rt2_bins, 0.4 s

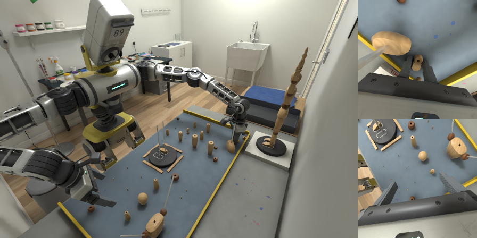R 383 -311 142, 17 47 -87, 94 -34 0, 110. L 602 309 22, 0 0 -100, -59 81 0, 28. Base. Camera 785 -452 643, -49 67 -55, 81 58 -2

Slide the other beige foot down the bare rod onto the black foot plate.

0 128 128 128 128 128 128 0 128 128 132 128 128 129 254 128 128 128
